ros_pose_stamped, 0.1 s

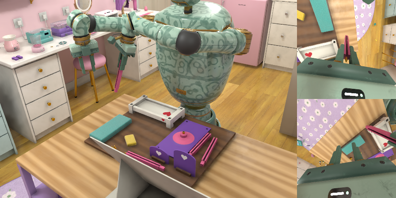R 520 -233 1024, -2 4 -100, -89 45 3, 33. L 396 -157 1012, 15 -26 -95, -40 -90 18, 15. Base. Camera 1234 685 1501, -67 -56 -49, -61 79 -5
right_pose: {position: {x: 0.5205, y: -0.2330, z: 1.0245}, orientation: {x: -0.522, y: 0.853, z: 0.022, w: 0.003}}
right_gripper: {position: 0.0331}
left_pose: {position: {x: 0.3963, y: -0.1567, z: 1.0122}, orientation: {x: 0.969, y: -0.195, z: 0.099, w: 0.115}}
left_gripper: {position: 0.0154}
base: {forward: 0.0000, left: 0.0000, turn_left: 0.000}

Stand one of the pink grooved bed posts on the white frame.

right_pose: {position: {x: 0.5242, y: -0.2407, z: 1.0252}, orientation: {x: -0.502, y: 0.865, z: 0.003, w: 0.002}}
left_pose: {position: {x: 0.3606, y: -0.1482, z: 0.9999}, orientation: {x: 0.986, y: -0.130, z: 0.059, w: 0.081}}
left_gripper: {position: 0.0000}
